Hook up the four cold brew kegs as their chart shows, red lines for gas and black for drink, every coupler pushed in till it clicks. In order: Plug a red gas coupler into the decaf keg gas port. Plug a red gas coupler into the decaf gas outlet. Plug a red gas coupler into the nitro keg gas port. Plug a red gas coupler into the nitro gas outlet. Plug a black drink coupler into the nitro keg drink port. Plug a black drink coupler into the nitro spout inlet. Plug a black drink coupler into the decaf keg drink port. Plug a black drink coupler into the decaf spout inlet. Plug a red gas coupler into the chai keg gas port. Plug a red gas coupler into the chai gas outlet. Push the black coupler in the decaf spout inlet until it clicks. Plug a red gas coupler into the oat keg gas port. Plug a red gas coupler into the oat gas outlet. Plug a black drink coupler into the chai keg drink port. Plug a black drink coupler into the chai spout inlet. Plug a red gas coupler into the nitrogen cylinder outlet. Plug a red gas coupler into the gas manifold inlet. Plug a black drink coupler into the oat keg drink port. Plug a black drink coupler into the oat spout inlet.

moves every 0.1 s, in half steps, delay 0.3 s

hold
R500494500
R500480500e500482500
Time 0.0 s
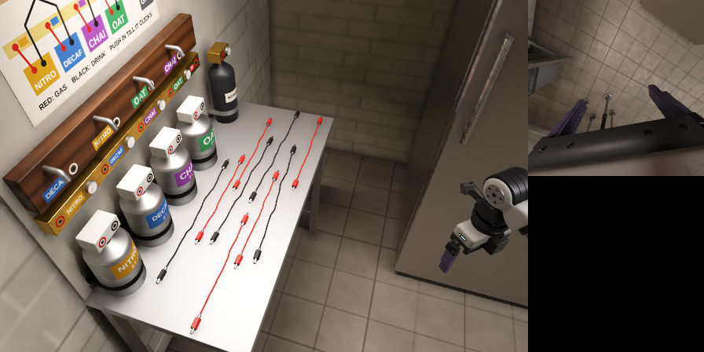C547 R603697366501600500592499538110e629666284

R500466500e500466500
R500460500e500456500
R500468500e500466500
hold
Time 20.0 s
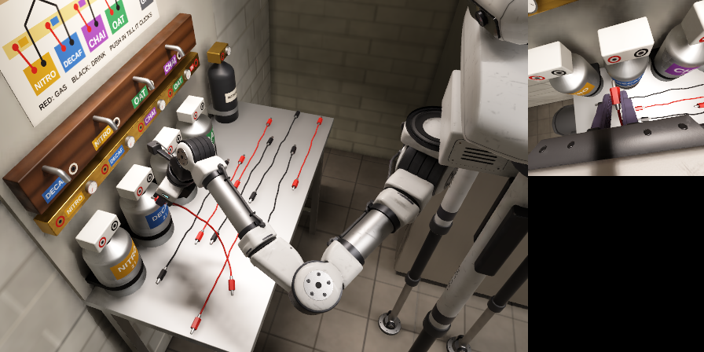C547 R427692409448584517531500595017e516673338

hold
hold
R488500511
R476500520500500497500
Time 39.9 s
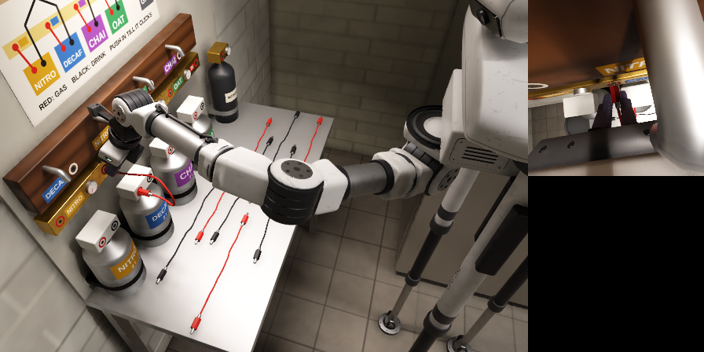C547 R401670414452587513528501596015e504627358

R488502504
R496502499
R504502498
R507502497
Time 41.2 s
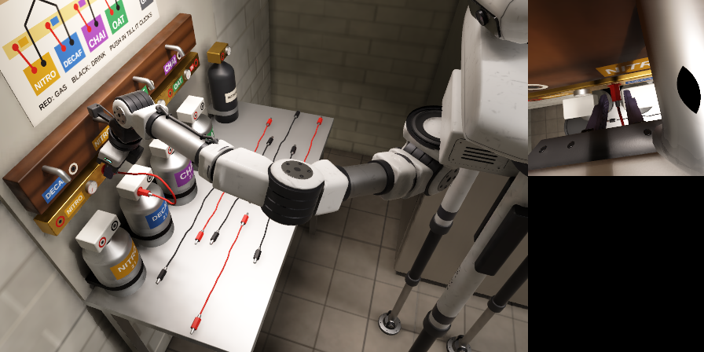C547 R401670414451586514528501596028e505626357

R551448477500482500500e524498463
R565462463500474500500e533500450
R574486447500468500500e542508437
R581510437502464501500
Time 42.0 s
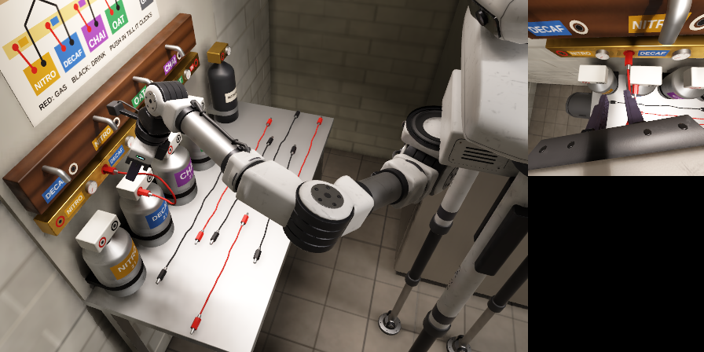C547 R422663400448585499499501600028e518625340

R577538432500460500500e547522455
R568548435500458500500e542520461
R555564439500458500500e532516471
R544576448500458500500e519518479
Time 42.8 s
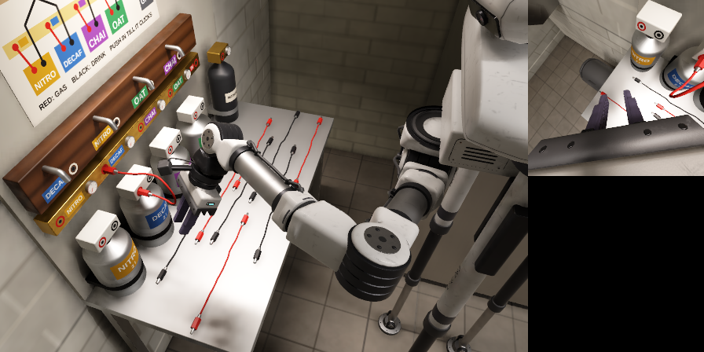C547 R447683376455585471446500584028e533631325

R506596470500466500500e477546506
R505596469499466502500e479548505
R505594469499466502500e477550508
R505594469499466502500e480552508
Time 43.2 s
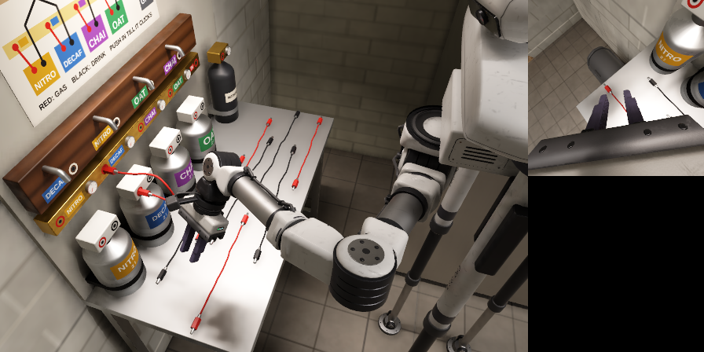C547 R449702369464585461427501569028e529640325

R505594469500466500500e483554507
R505592472500466500500e481558509
R504578476500472500500e485548511
R504562481499478502500
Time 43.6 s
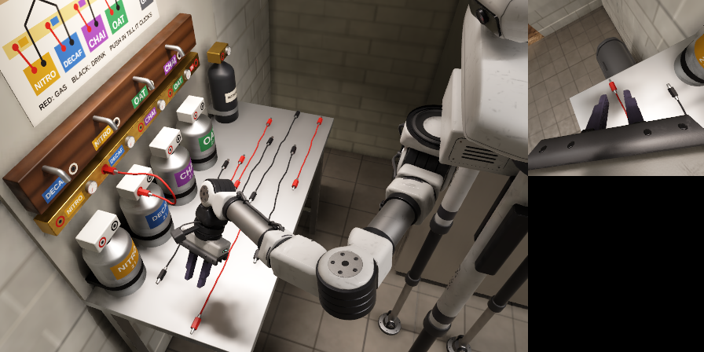C547 R450721363474584453413500549028e525650327

R502536487499488502500
hold
hold
hold
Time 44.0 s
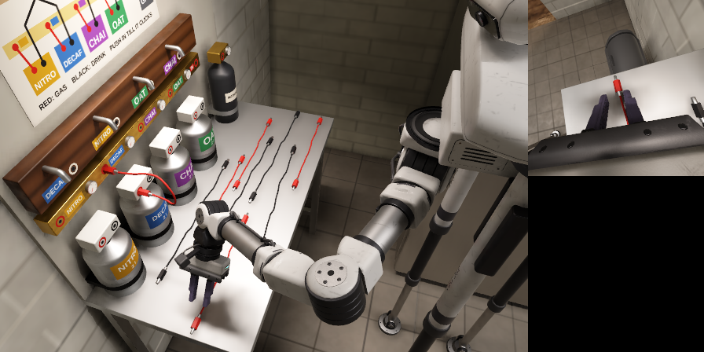C547 R451734359481584449406500535028e523658329

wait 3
R496520495500498500500
R492540487500496500500
R488554482500494500500
R488552479e495524507
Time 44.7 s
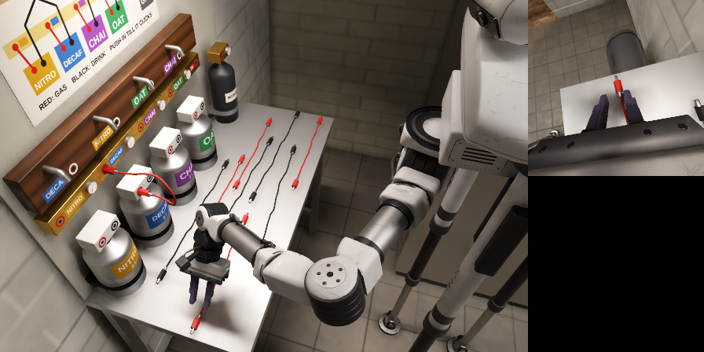C547 R450735358481584449406500534028e523659329

R489542480500498500500e497516505
R493530483
R497518490
hold
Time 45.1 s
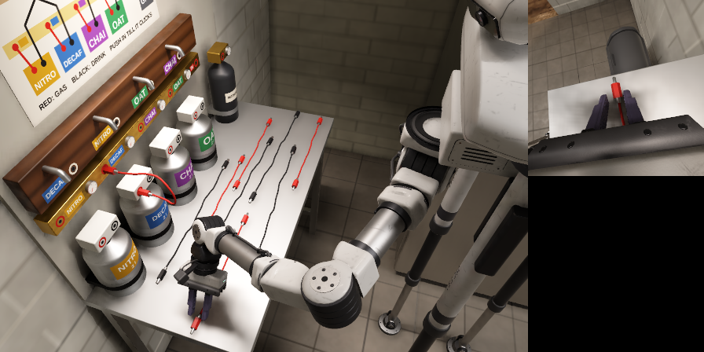C547 R448745354483584448405500532028e522664330

hold
R500498500500500500472
hold
hold
hold
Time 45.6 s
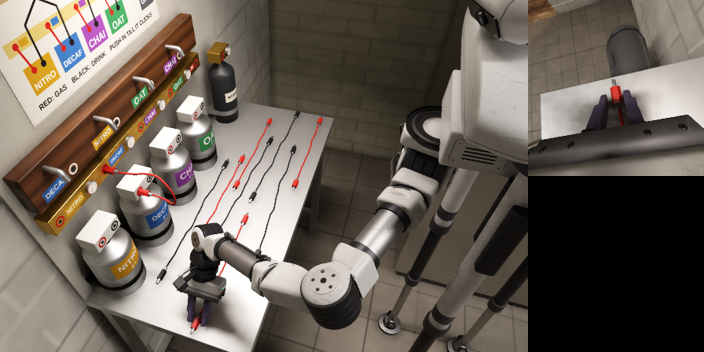C547 R448747353483584448405500532028e522665330

hold
hold
hold
hold
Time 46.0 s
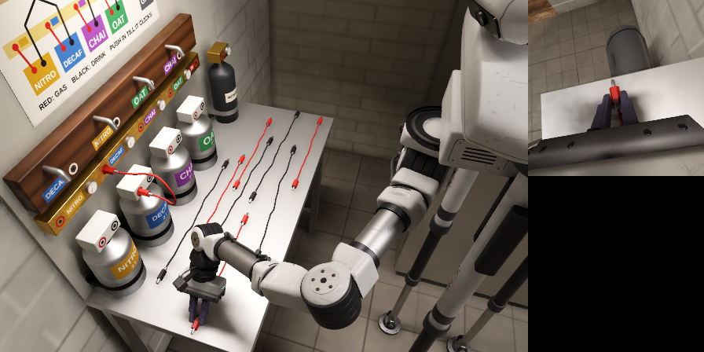C547 R448747353483584448405500531017e522665330

R500476497
R497448493
R493420493500504500500e508450489
R490412498500508500500e507442490
R482402505500516500500
R480402508500520500500
R478398511500522500500e512444494
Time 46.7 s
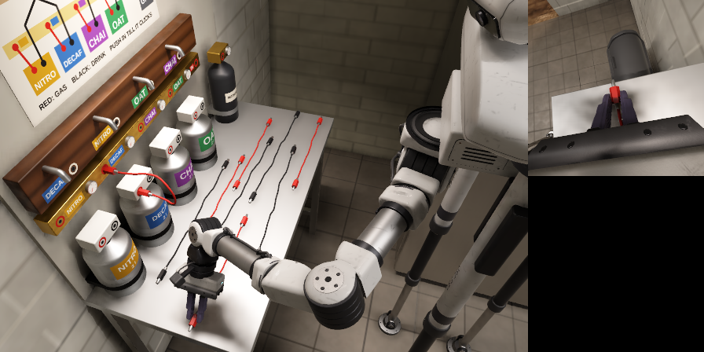C547 R447736352482584448406500533017e524657328

R478400511500522500500e508442499
R475398512500522500500e510440500
R476400510498524499500e508448503
R474404513498528499500e512454501
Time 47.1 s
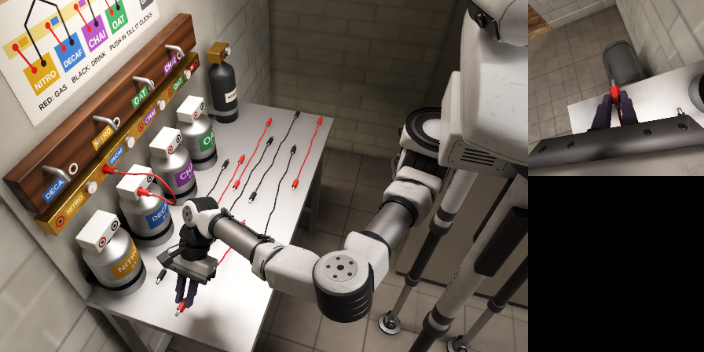C547 R443716354475584452411500546017e526646327

R472412515500532500500e512460501
R470432518500534500500
R470452518500538500500
R470474518500538500500
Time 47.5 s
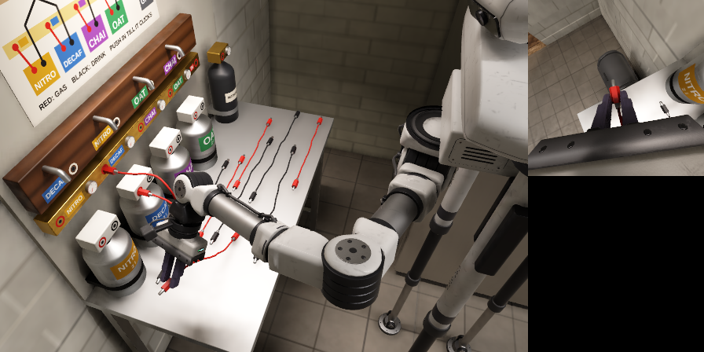C547 R438697356467584457421500561017e528637327

R471484516500538500500
R473494518500538500500e506504495
R475500519500540500500
R473502520500540500500
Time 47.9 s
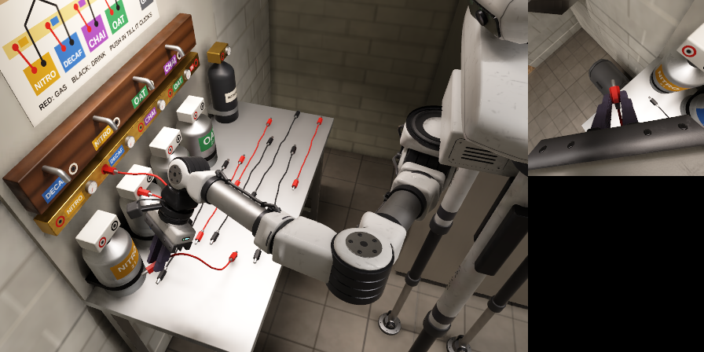C547 R431687360456584468442500581017e530635326

R473504520500540500500
R472504519500538500500
R473506518500538500500
R473506518500538500500e496518499
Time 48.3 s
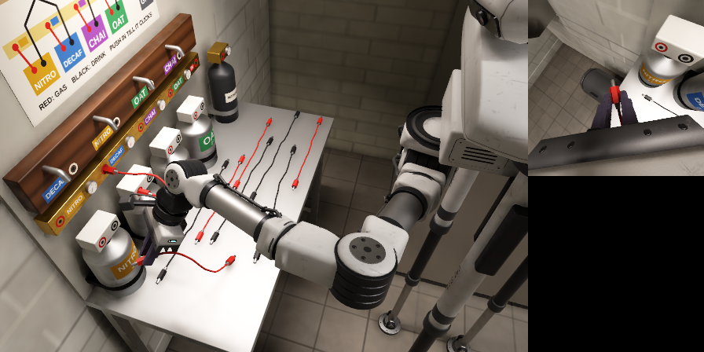C547 R426687364450584479463500593017e530638325

R473508518500540500500e494516501
R470510518500540500500e490520503
R468512517500540500500e487524505
R466512517500538500500
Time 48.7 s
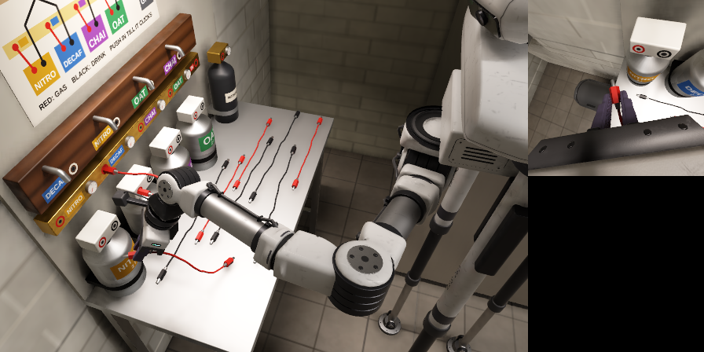C547 R421688367446584493489500599017e529641325

R465514515500538500500
R468512514500534500500
R473512510500528500500
R484506506500516500500
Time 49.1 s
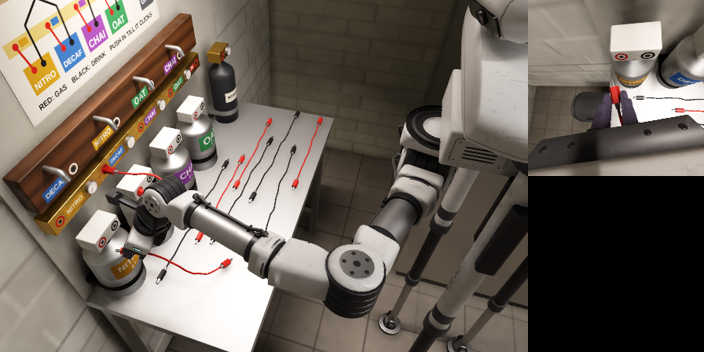C547 R414691371446584508516500599017e526647327

hold
hold
hold
hold
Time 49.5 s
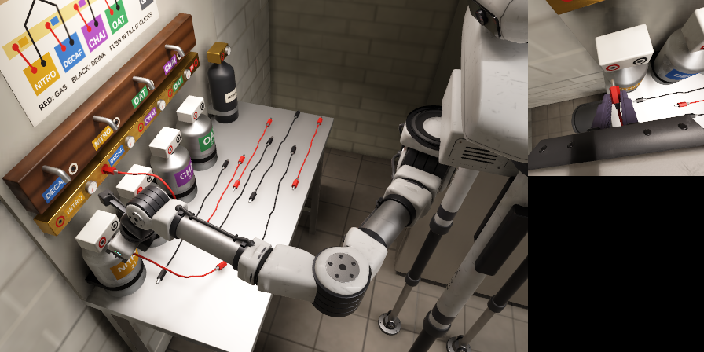C547 R410693373448584517532500595017e523650329

hold
hold
hold
R493500507500502500500
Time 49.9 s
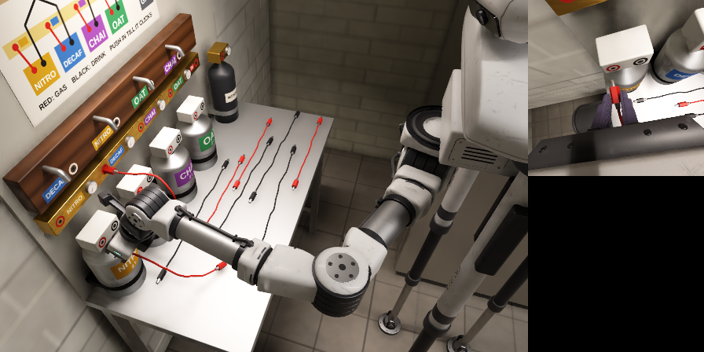C547 R410693373448584517532500595017e523650329

R485500514
R481500516
R482500512
R488498504
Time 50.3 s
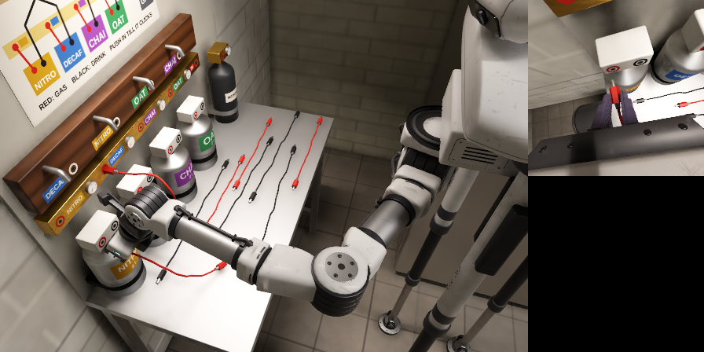C547 R408693374449584518533500595017e522650330

hold
R500500500
hold
hold
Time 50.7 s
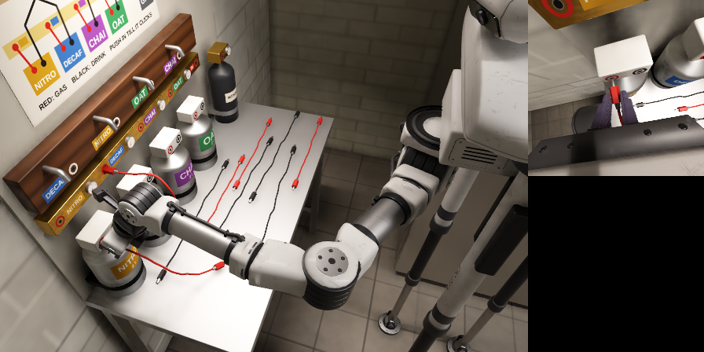C547 R406692375448584518533500595017e519650332

R494500501
R489500505
R483500507e485494514
R478500507
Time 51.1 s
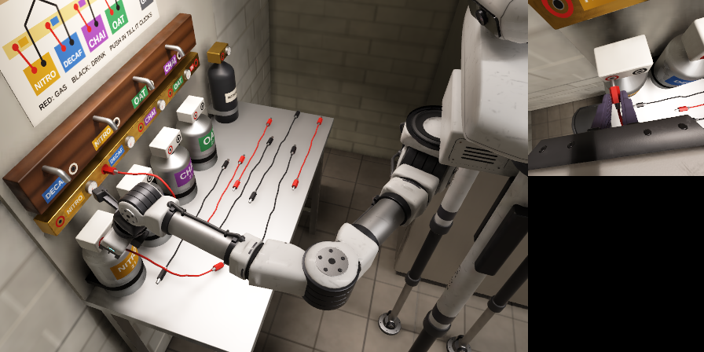C547 R406693375448584518533500595017e519651332

R477500508
R478500507
R480500508
R481500506
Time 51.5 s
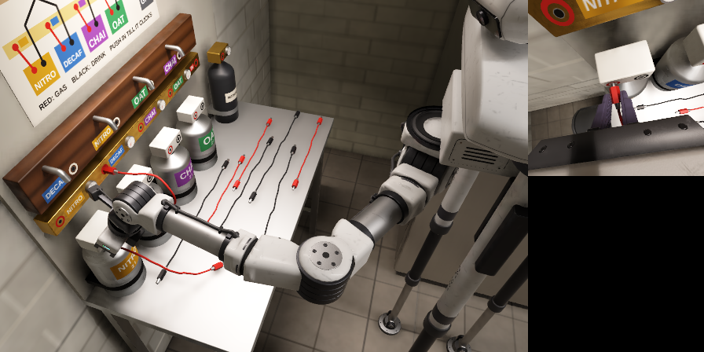C547 R403693376449584518533500594017e516650335

hold
R488500504
R496500502
R503500500
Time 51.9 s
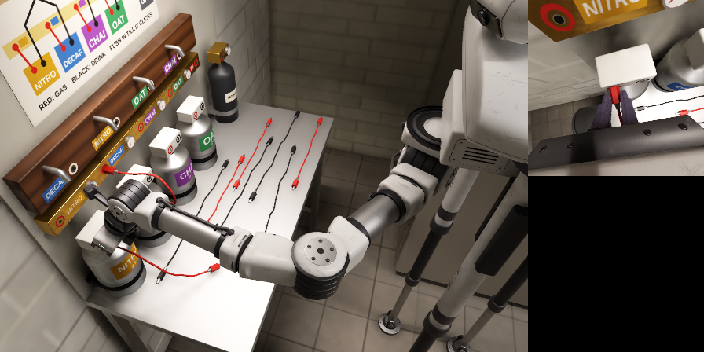C547 R402693377450585517533500594017e515650336

R506500499
hold
hold
hold
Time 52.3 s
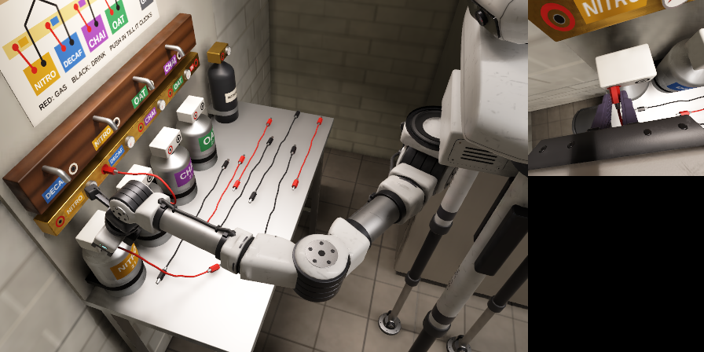C547 R402693377448584518532500595017e516650335

hold
R504498501500502500511
hold
hold
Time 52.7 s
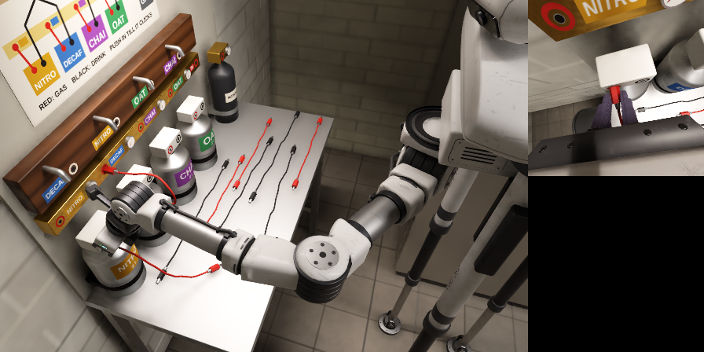C547 R402693377448584518532500595017e516651335

hold
hold
hold
R504494498498502499500
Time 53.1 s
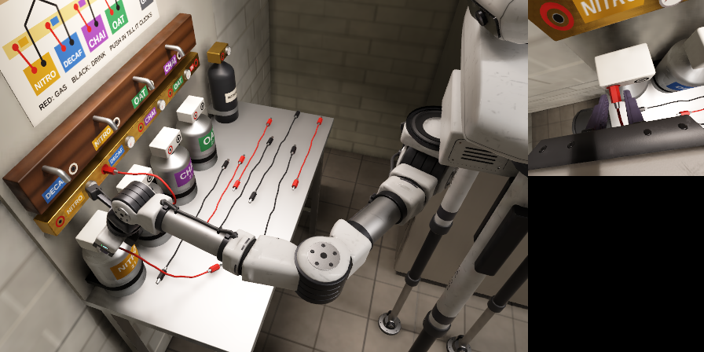C547 R402692377448583518533500594028e517651334

R517476493500510497500
R532458489500520497500
R545452485500530497500e530482475
R550460491500536497500
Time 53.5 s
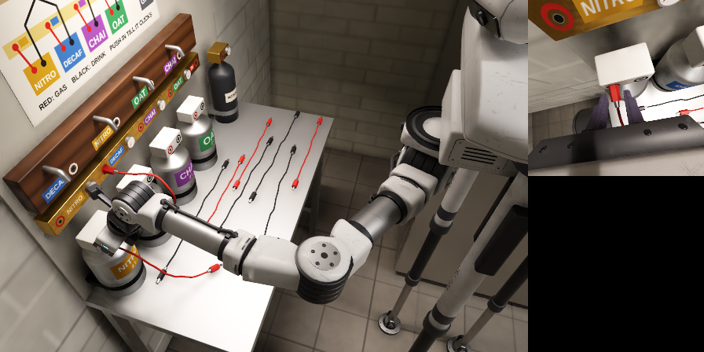C547 R403691376449584519536500593028e517650334

R554480496501538496500
R553500501499540494500
R552510502499540494500
R551512504499540494500
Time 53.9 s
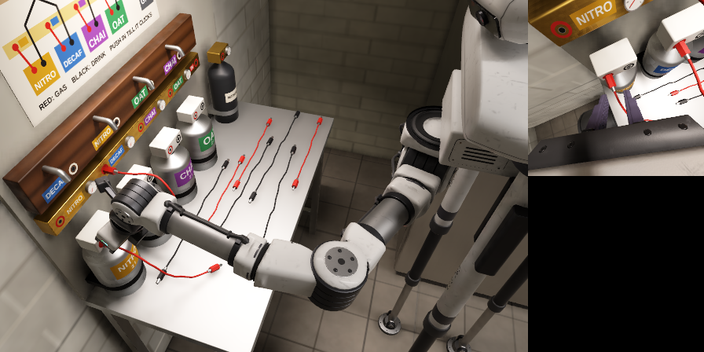C547 R413683374456585530556500583028e523648329

R553514505499540494500
R552512502498540496500e515510489
R552512502498538496500
R551514504498538496500
